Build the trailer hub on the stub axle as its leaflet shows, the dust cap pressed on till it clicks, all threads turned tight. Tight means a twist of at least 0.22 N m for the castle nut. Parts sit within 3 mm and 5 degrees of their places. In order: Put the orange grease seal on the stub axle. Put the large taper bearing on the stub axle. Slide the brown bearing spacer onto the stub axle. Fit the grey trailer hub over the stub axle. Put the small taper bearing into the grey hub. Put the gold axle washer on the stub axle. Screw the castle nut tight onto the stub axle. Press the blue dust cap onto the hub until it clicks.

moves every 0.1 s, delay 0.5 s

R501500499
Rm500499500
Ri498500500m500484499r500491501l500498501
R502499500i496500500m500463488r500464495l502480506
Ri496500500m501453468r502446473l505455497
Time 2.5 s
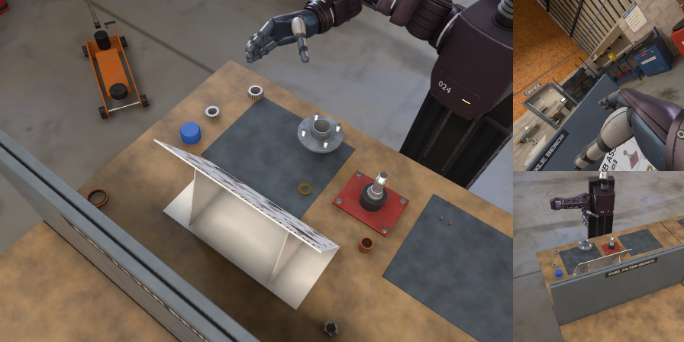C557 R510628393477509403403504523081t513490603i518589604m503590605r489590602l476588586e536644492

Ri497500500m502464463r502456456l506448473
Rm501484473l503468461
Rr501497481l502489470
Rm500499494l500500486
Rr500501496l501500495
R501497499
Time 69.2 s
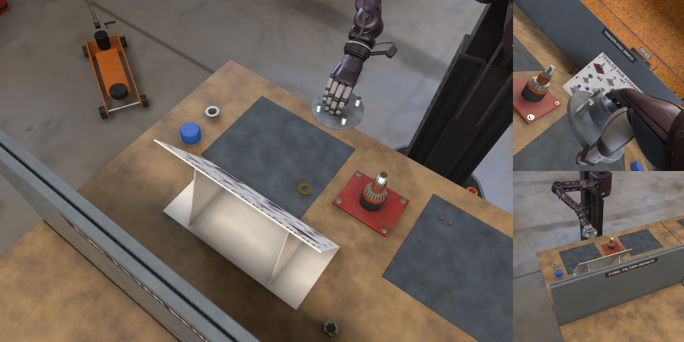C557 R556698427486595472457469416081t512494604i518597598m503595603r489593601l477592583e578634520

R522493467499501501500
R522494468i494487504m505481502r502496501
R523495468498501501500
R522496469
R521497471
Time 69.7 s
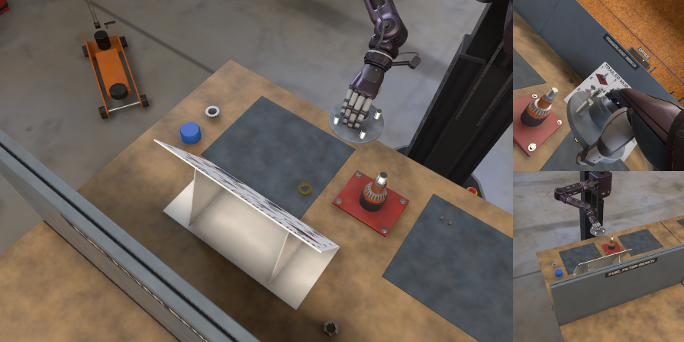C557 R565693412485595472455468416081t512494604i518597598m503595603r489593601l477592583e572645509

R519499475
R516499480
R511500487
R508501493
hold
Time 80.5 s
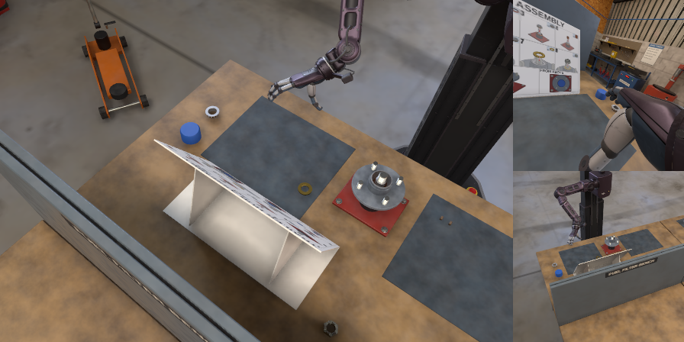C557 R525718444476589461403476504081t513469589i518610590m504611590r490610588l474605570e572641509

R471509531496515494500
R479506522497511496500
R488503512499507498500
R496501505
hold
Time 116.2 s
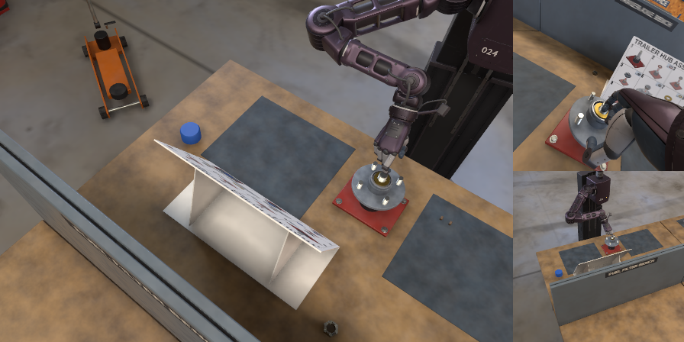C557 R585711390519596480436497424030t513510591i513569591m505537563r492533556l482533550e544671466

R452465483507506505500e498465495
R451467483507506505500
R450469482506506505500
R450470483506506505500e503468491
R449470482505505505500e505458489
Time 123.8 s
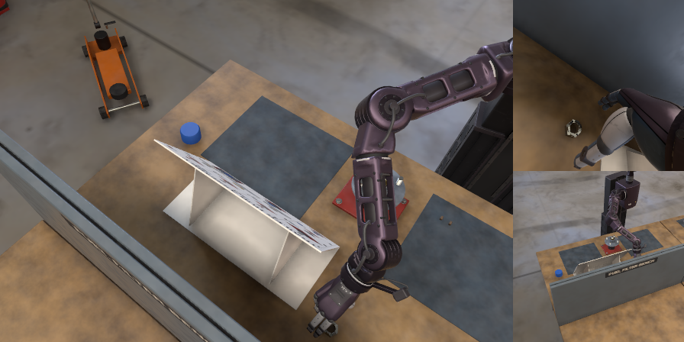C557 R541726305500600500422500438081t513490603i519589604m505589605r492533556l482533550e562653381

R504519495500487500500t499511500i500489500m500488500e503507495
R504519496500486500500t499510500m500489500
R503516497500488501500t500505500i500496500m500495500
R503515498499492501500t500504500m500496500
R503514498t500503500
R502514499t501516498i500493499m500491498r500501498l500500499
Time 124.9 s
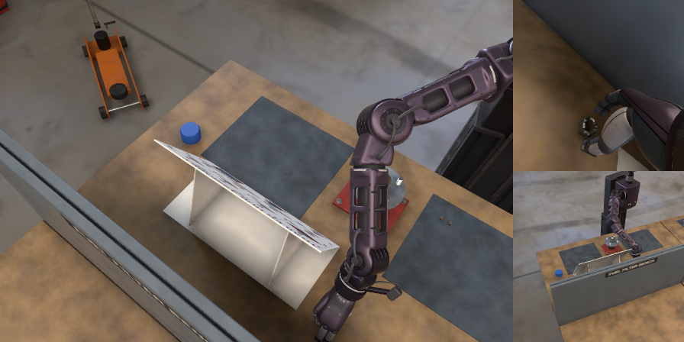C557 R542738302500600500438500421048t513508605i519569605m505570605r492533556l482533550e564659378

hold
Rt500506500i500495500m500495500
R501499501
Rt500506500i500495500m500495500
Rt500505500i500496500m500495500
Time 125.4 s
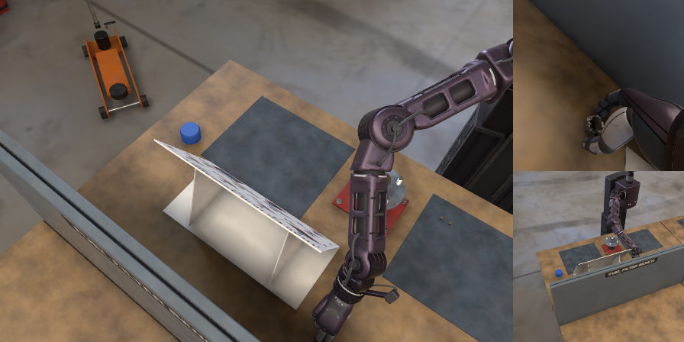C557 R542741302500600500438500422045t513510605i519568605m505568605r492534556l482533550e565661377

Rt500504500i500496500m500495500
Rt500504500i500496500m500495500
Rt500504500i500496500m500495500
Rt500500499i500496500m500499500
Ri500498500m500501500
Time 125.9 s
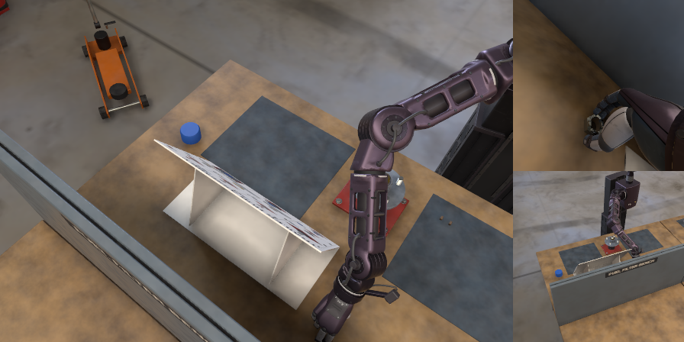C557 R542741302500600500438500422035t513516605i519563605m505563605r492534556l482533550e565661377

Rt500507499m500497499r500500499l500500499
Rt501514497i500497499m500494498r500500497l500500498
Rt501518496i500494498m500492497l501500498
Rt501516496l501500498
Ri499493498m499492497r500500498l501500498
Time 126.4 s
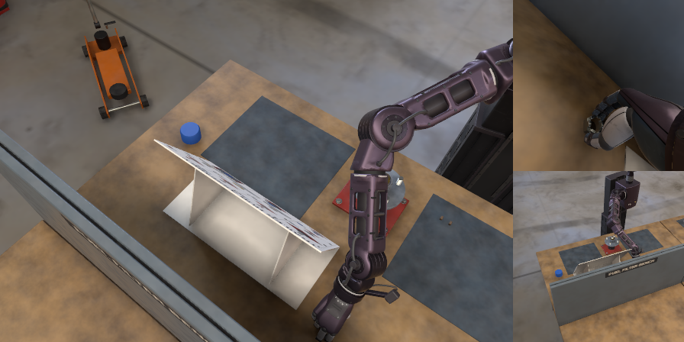C557 R542741302500600500438500422028t513518605i520558605m505559606r492534556l482533550e565661377

Rr500500498
Rr500500498l500500498
hold
R501498500r500500498l500500498
R501494500
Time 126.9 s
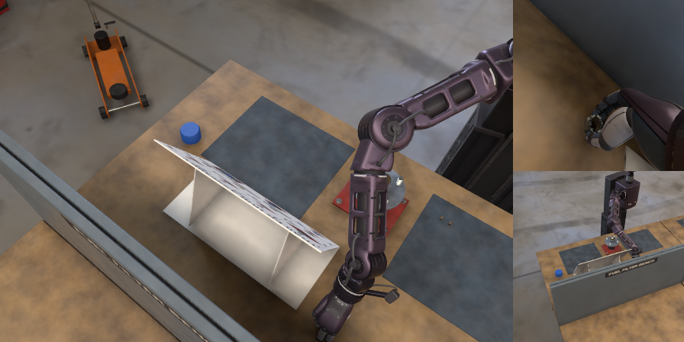C557 R542741302500600500438500422025t513520604i520558605m506558605r492534553l483533548e565661377

R502489500
R509480501r500501498l500501499
R516473501500499500500
R523473501500495500500e494481510
R528477500500488500500
R529481500501478500500r499501499l500501499
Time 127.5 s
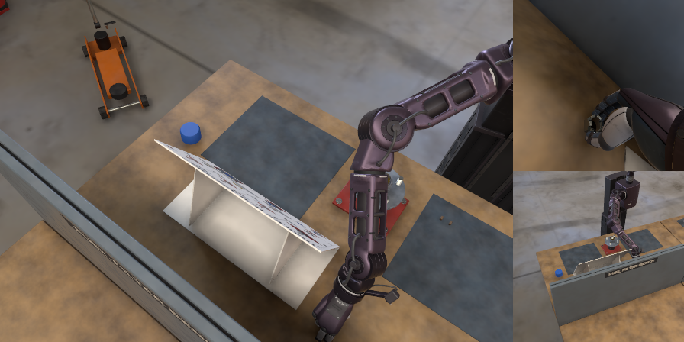C557 R542741302500600500438500422025t513520604i519558605m505558605r492534550l482533545e565661377

R528484500501470500500
R530484500500464500500
R534484500500462500500
R539482499500460499500e498490503
R542482499500460499500e499497502
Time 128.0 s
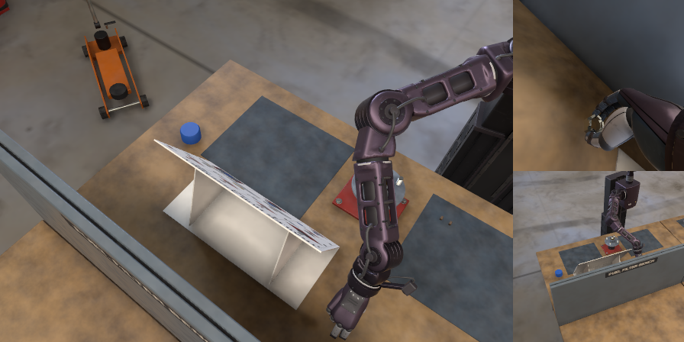C557 R550731302500600499443499418025t513520604i519558605m505558605r492535548l482534544e562654381

R546481499500459499500
R548482500500459500500
R549482500500458500500
R549481500500458499500
R549481499500459499500
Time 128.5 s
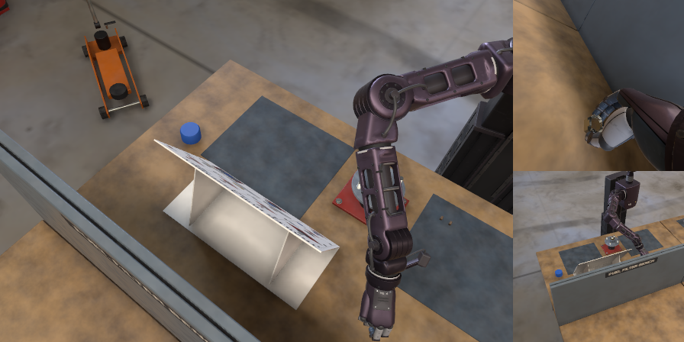C557 R565723302499600500497500400025t513520604i519558605m505558605r491536547l482535543e561648384

R549482499500460499500e511501474
R548482499500460500500
R547482499501461500500
R543483500501464500500
R537486500501469499500e518494471
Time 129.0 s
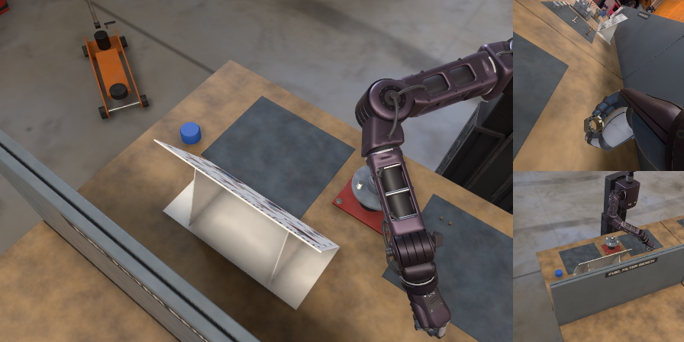C557 R587714301499600500560500420025t513520604i519558605m505558605r491536547l482535543e562650381

R528489500500476499500
R521492500500483500500
R514495501500490500500
R508497501500495500500
R504498501500498500500
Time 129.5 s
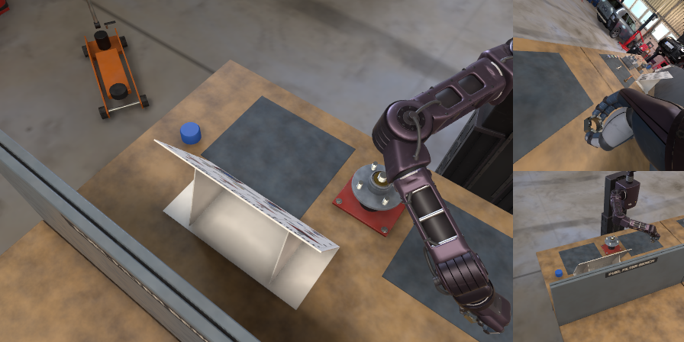C557 R608706301499600500596501473025t513520604i519558605m505558605r491536547l482535543e569650367

R502499500
hold
hold
hold
hold
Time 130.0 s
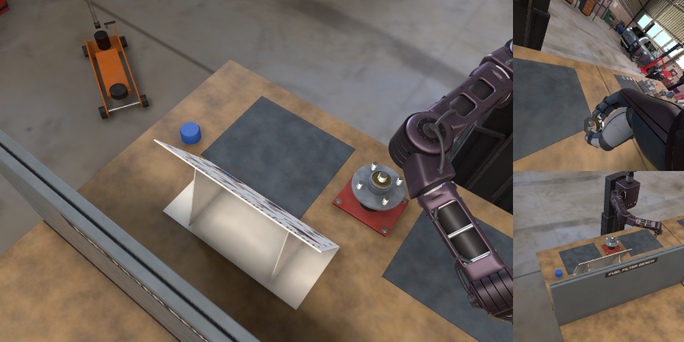C557 R617703301500600500600500500025t513520604i519558605m505558605r491536547l482535543e574649360

hold
R501500501
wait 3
B498498500
B494492500
B487484500
B479474500
B473466500
B468459500
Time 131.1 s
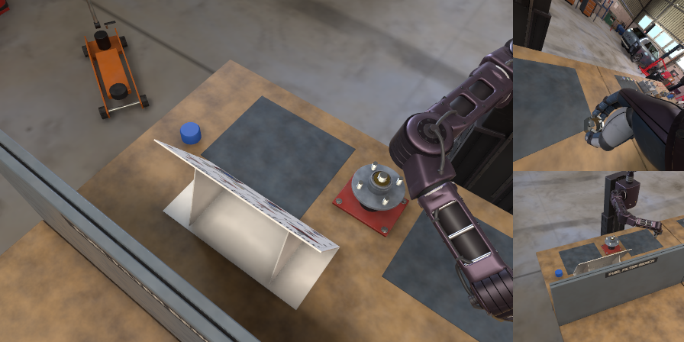C557 R618703301500600500600500501025t513520604i519558605m505558605r491536547l482535543e574649360

B463454499
R501500500 B459450499
B457447500
B456445500
Rt500515497m501492498 B456446500
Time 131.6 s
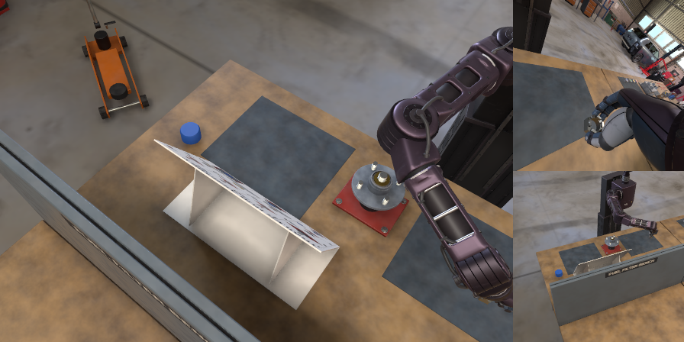C557 R612703312500600500600500501025t513520604i519558605m505558605r491536547l482535543e568649371

B457448499
B460451499
B464455500
B470462500
B476470500
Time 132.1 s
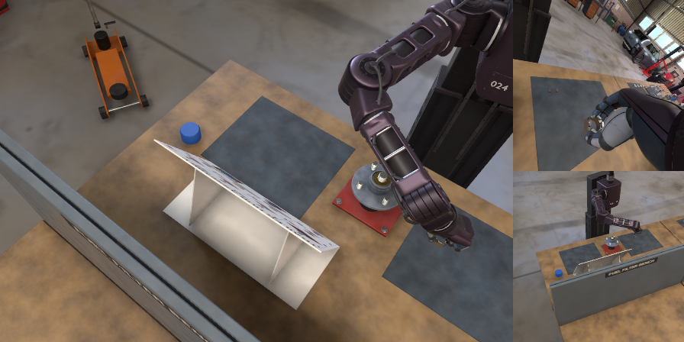C557 R596703342500600500600500500025t513520604i519558605m505558605r491536547l482535543e553649400

B482478500
B489486500
hold
hold
Rt502515496m499492497
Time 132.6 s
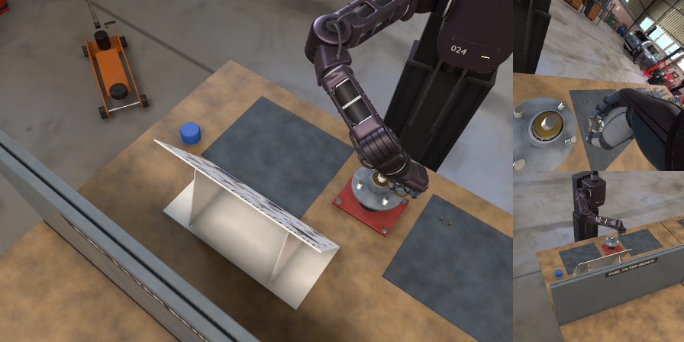C557 R582703370500600500600500500025t512520605i520558605m506558605r491536547l482535543e539649428

hold
hold
hold
hold
hold
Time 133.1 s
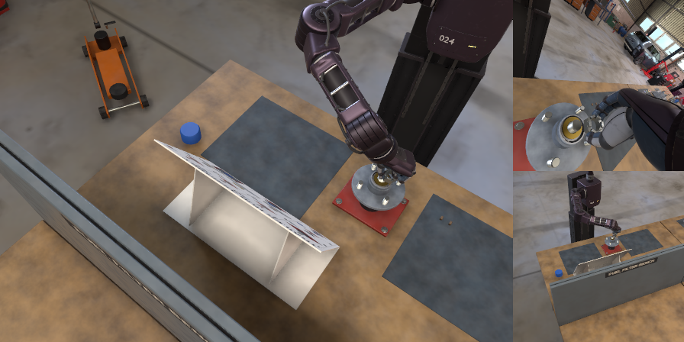C557 R578703377500600500600500500025t512520605i520558605m506558605r491536547l482535543e535649436

R500502507
R497504514
R496506516
R498507513
R500509507
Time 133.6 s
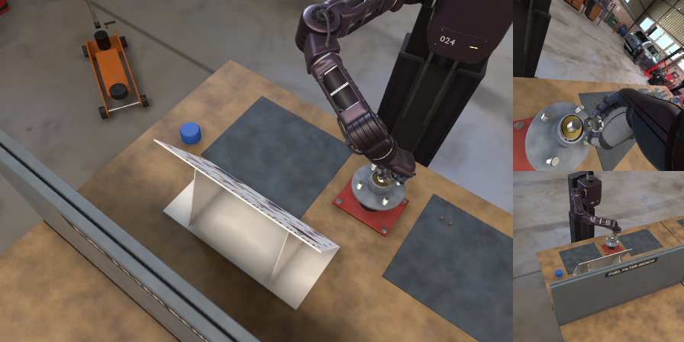C557 R578703377500600500600500500025t513520605i520558605m506558605r491536547l482535543e535649436

R501510503
R501511501
R501510501
R501507501
hold
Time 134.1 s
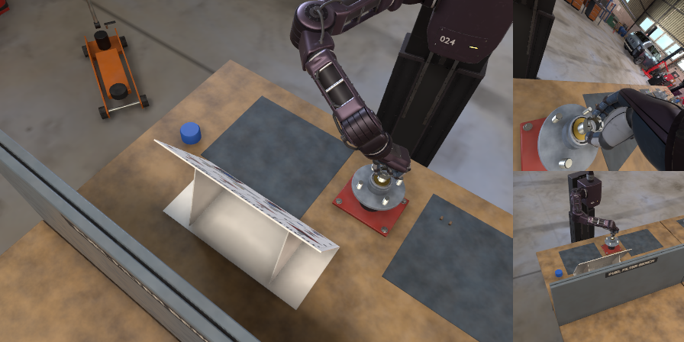C557 R577705382500600500600500500025t513520605i520558605m506558605r491536547l482535543e532650440

R500501501
hold
hold
R500501501500518500500
R500501501500536501500e486489521
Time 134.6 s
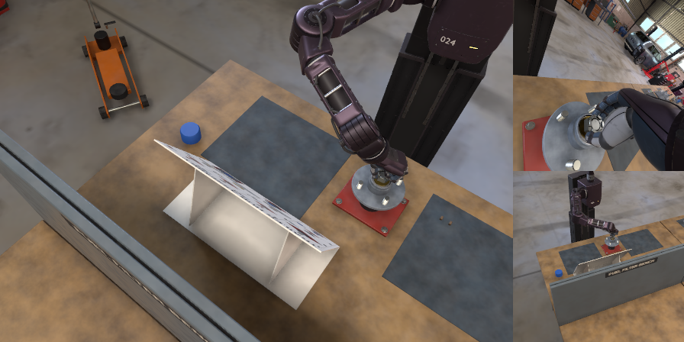C557 R577710382500600500600500500025t512521605i520558605m506559605r491536547l482535543e532652440

R500501501500547501500
R500501501500548500500
R500501501500545499500t503513496m499490497e494472514
R501501501500541499500e497475509
R501500501500532499500e498488506
R501500501500518500500
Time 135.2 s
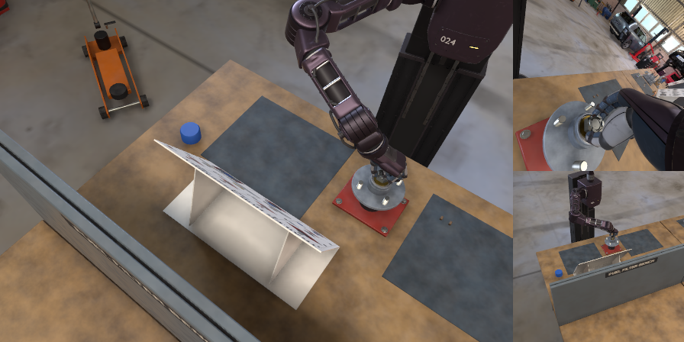C557 R577710382499600500596501471025t512521604i520559605m506559605r491536547l482535543e529651444

R501500501500507500500
hold
hold
Rt501511498i499494499m500493498
Rt500504499i500498499m500497499
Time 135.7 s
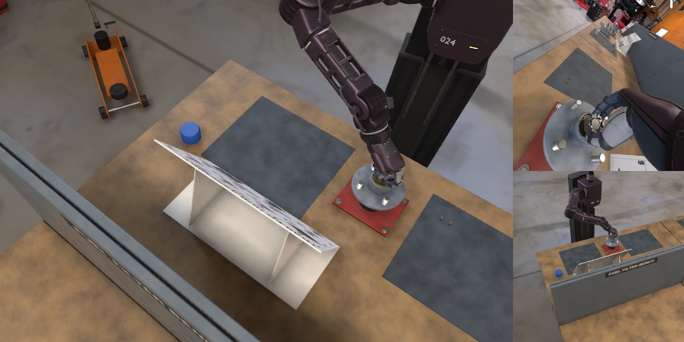C557 R577710382500600500559500419025t513521604i520559605m505559605r491536547l482535543e526641450

Rt500499500i500501500m500501500
Rt500497500i500503500m500503500
Rt500495500i500505500m500505500
R503500500t500492500i500507500m500507500r500499503l500499503
R511499497t500494500i500505500m500505500
R519499493i500502500r501498504l501498503
R520499492r500499505l501499503
R518499492t500501500l501499503
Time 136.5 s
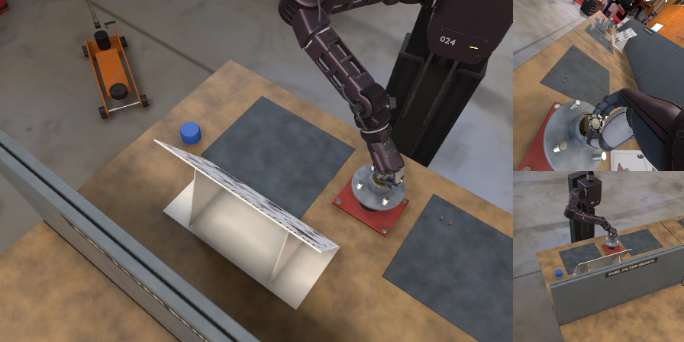C557 R576710382500600500557500418030t513519604i520561605m505561605r491536547l482535543e526641450

R513499490499500500500t500505500l500500503
R510499487t499508500r500500502
R504500485t498509500
R499500484t496509500
R493500486t494507500
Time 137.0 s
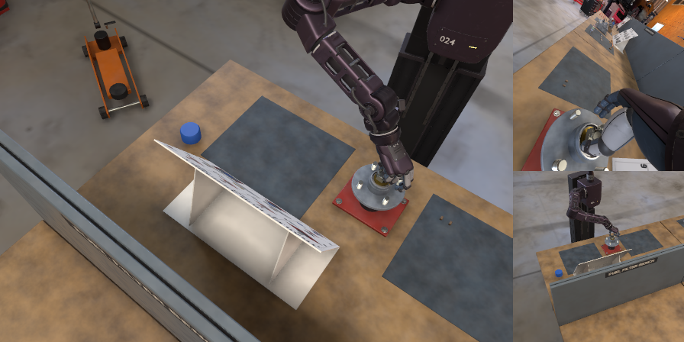C557 R582710380500600501557501418048t513507604i520567605m505567605r492533553l482533547e528641446

R488500489t493503500
R485501494t493500500
R484501500t493496500
R486501506t495493500
R488500510t497491500e493496512
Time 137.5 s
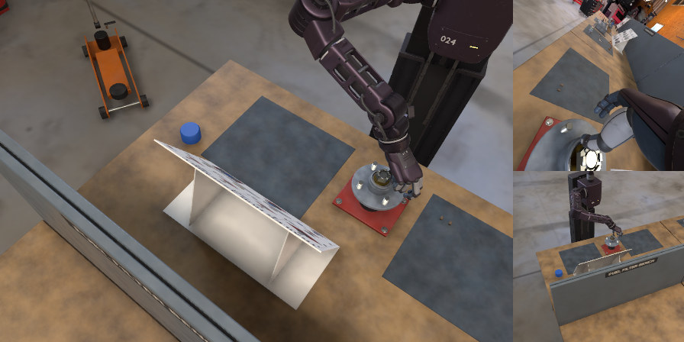C557 R585710375500600500557500418039t517515605i520567605m505567605r492533555l482533550e531642441

R493500513t500489501e494495511
R498500515t503490501e494496511
R504500515t505492500e495499509
R507499513t505496500
R512500509t506499500
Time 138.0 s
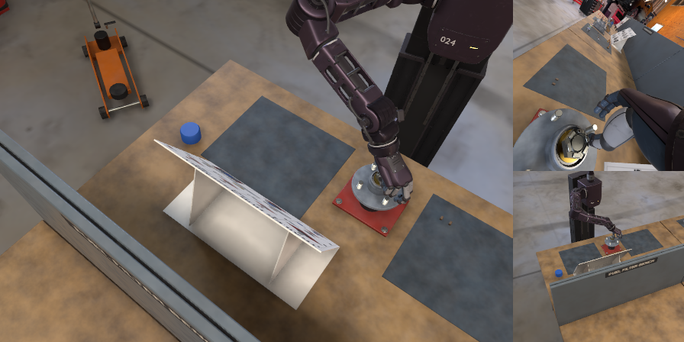C557 R579710373500600500557500418034t508520604i520567605m505567605r492533555l482533550e530642443

R514500505t506502500
R516500500t504504500
R515499496t502505500
R513499492t502508500
R509500488t501509500
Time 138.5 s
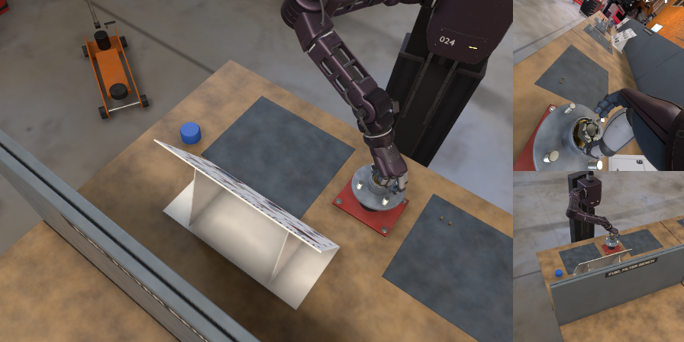C557 R578710380500600500557500418048t509506604i520567605m505567605r492533555l482533550e527641447

R504500485t499510500
R499500484t497509500
R493500486t495507500
R489500490t493504500
R485501495t492500500
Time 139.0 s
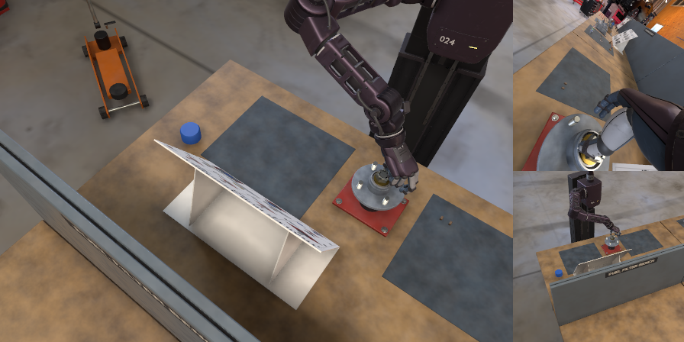C557 R584710379500600500557500418048t516506604i520567605m505567605r492533555l482533550e529641444

R484501500t492497500
R486501505t493493500
R488501510t496491501e494498510
R493501513t499489501
R498501515t502489501
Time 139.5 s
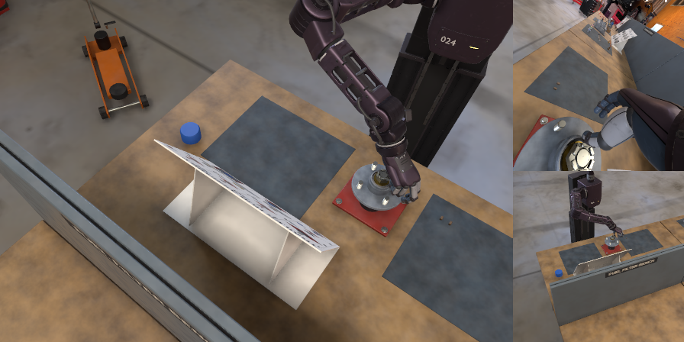C557 R583710373500600500557500418034t516520604i520567605m505567605r492533555l482533550e531642441

R504500515t504491500
R508499513t505496500
R512499509t505499500
R514500506t507502500
R515500501t505504500
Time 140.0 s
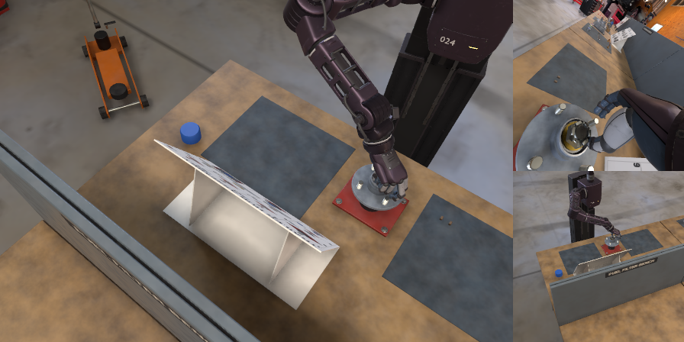C557 R577710376500600500557500418041t506513604i520567605m505567605r492533555l482533550e529641445

R514500496t503505500
R513500491t502507500
R510500487t501509500
R504500485t499510500
R499499485t497510500
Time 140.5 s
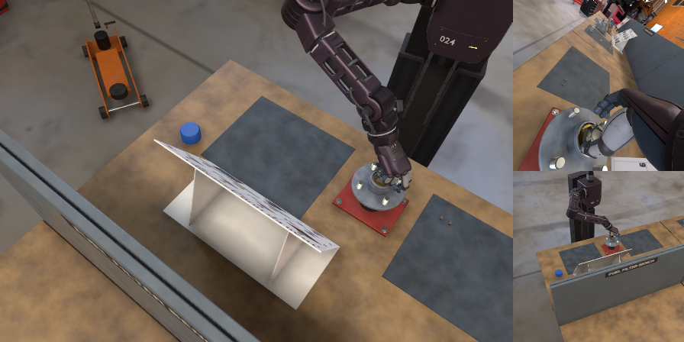C557 R581710380500600500557500418049t513505604i520567605m505567605r492533555l482533550e528641447

R493499487t495507500e503496496
R489500489t493504500
R485501494t492500500
R484501499t492496500
R485501506t493493500
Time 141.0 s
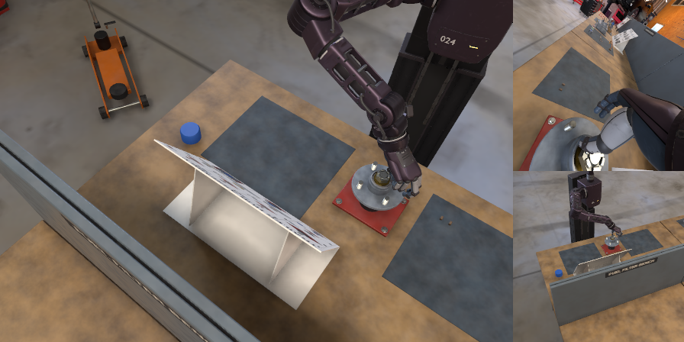C557 R585710376500600500557500418043t519511604i520567605m505567605r492533555l482533550e531642442

R488501510t496491500
R493501514t499490501
R498501515t502490501
R504500515t504492501
R507499512t505496500
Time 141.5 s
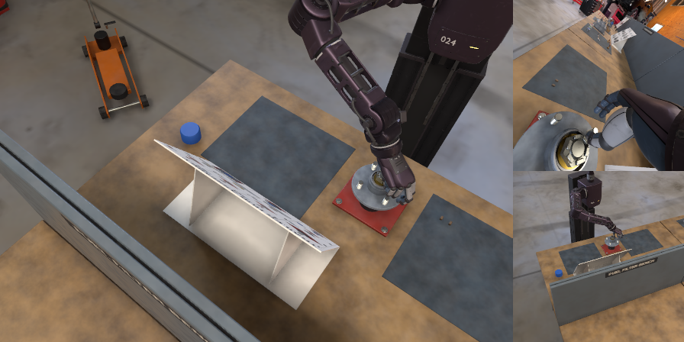C557 R580710372500600500557500418033t511521604i520567605m505567605r492533555l482533550e531641441

R506499508t505498500
Rt506501500
Rt505504500
Rt503504500
Rt502505500
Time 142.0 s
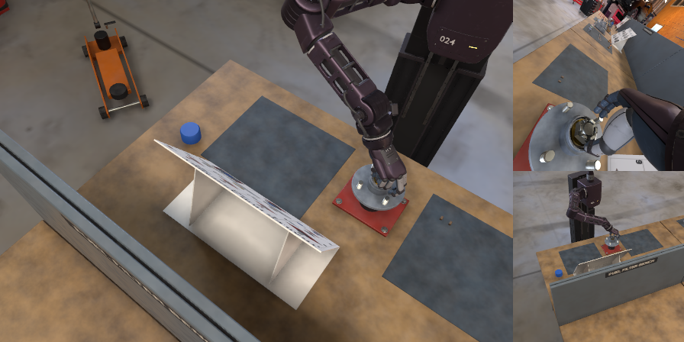C557 R577710378500600500557500418046t508508604i520567605m505567605r492533555l482533550e528642447

Rt501505500
R503500500t500506500
R508500501t500506500
R513500502t500507500
R515500499t500507500
R515500495t499508500e505498491
R513500491t499509500e508498487
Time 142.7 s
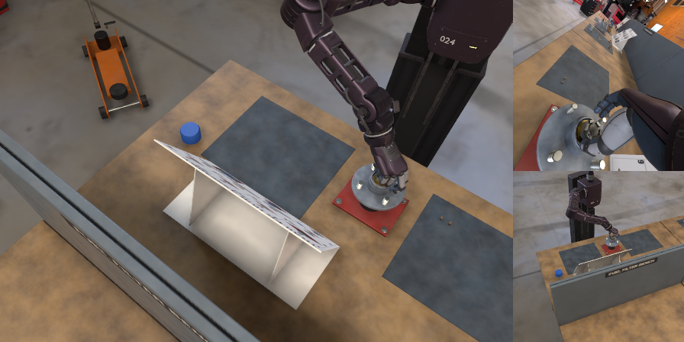C557 R578710380500600500557500418046t514508604i520567605m505567605r492533555l482533550e527641448

R510500487t498510500
R504500485t497510500
R498500485t495507499
R492500487
R489500490t494499499
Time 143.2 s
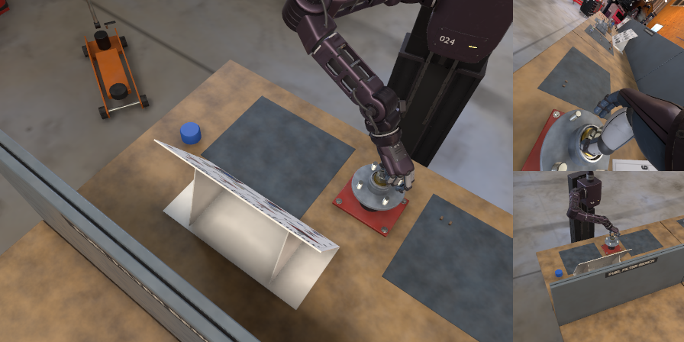C557 R583710380500600500557500418046t515508605i520567605m505567605r492533555l482533550e529642445

R487501495t494496500
R486501500t495493500
R486501505t496491501
R489501509t498489501
R493501513t500489501
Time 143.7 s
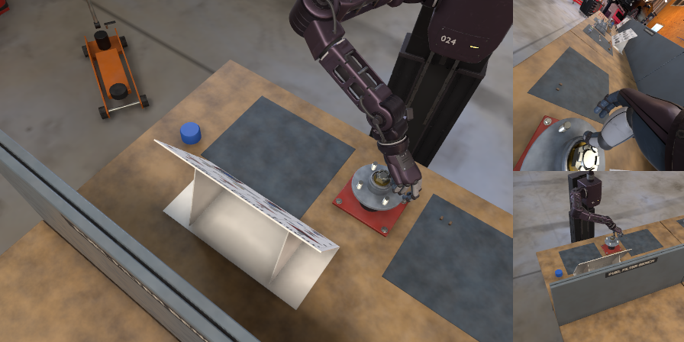C557 R584710374500600500557500418034t515520604i520567605m505567605r492533555l482533550e531641441

R498500516t502490501
R504499516t504492500e496496508
R508499513t505496500e498494505
R512500509t504501500e500496501
R514500505
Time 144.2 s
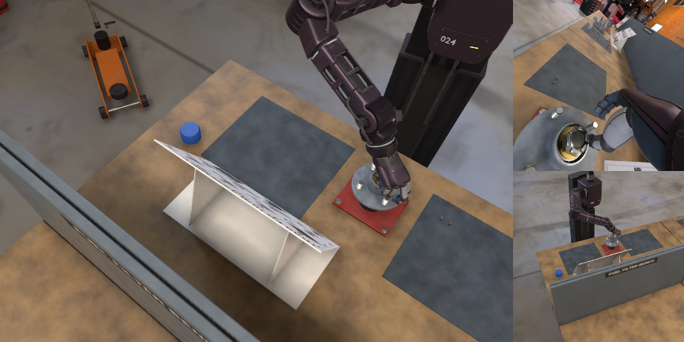C557 R578710373500600500557500418036t508518604i520567605m505567605r492533555l482533550e529642444

R516500501t503506500
R515500496t502506500
R513500491t502508500
R509500487t501510500
R504500485t499510500
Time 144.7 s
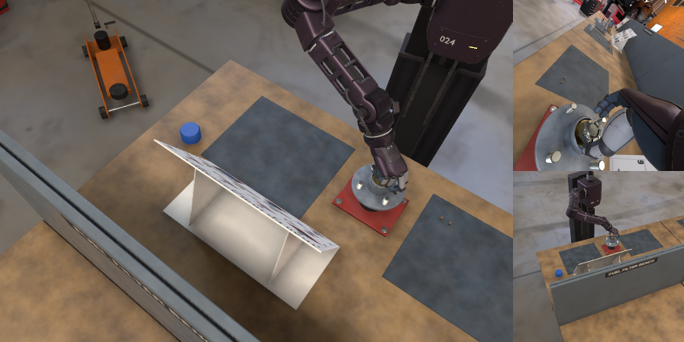C557 R579710380500600500557500418049t511506604i520567605m505567605r492533555l482533550e528640447

R499499484t497509500
R493499486t495507500
R488500489t493503500
R486501495t492499500
R485501500t493496500
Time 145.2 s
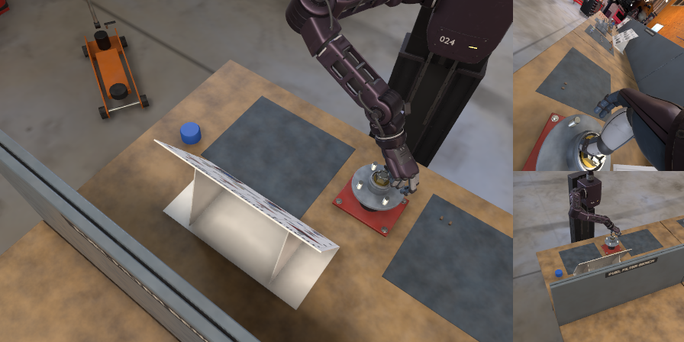C557 R585711378500600500557500418046t517508605i520567605m505567605r492533555l482533550e530641442

R486501506t495493500
R488501510t497491500
R493501513t499489500e494498510
R498501515t502489500e495496509
R504500515t504491500
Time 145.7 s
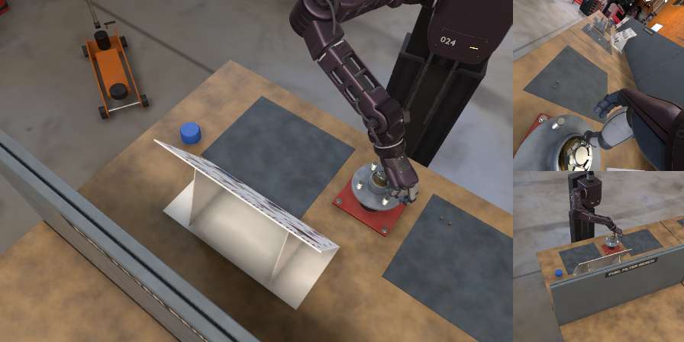C557 R582710372500600500557500418033t514521604i520567605m505567605r492533555l482533550e531641441

R508500514t505494501
R512499510t507497501
R514499506t508500501
R515499500t505503500
R514500496t503505500
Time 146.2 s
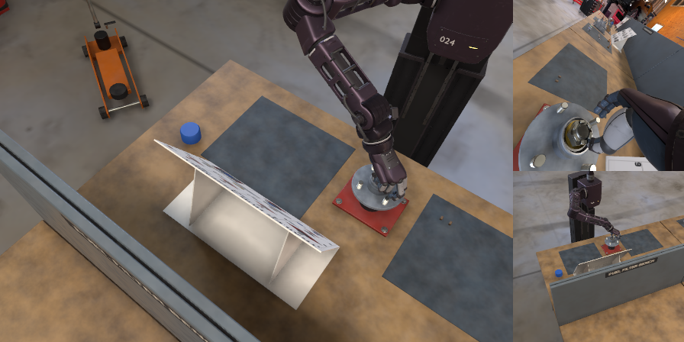C557 R577711376500600500557500418041t507513604i520567605m505567605r492533555l482533550e528641445

R513500491t502507500
R510500488t501510500
R505499485t500512500
R499499484t497513500
R493499485t495514500
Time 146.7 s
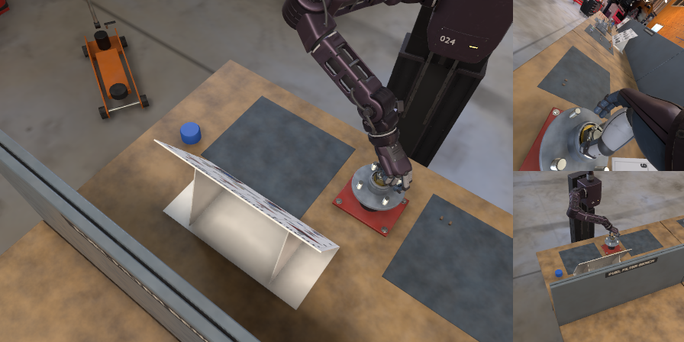C557 R581711380500600500557500418050t513504604i520567605m505567605r492533555l482533550e528641446

R489500487t492513500
R485500492e499498502
R484502498t490502499
R486501505t492497500
R489500510t494493500
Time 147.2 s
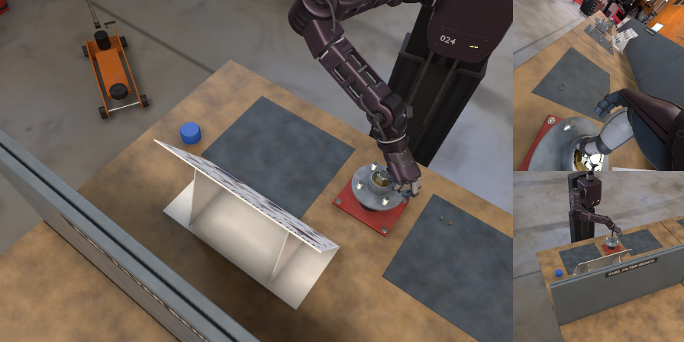C557 R585711376500600500557500418048t521507604i520567605m505567605r492533555l482533550e531641441

R495499513t497493500
R499500515t501491501
R504499514t503492501
R506499513t505494501
R503499513t507496501
